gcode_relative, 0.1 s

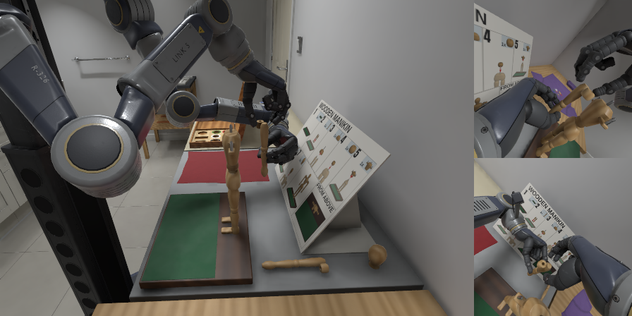R 481 35 301, 2 0 -100, 87 48 2, 35, tips 15 22 125, 24 72 126, 6 71 125, -10 40 66, -21 39 60. L 489 42 206, -49 -85 -18, -86 50 -3, 11, tips 14 -31 124, 23 -58 125, 7 -57 125, -10 -42 56, -22 -42 51. Base. Camera 541 -524 491, -20 87 -46, 98 21 -3

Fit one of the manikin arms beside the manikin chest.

T1 G91 G1 X0.8 Y-0.4 Z-8.7 A0.1 B-0.1 C-0.3 S34.8
T2 G91 G1 X0.0 Y0.0 Z0.0 A0.0 B0.0 C0.0 S0.0
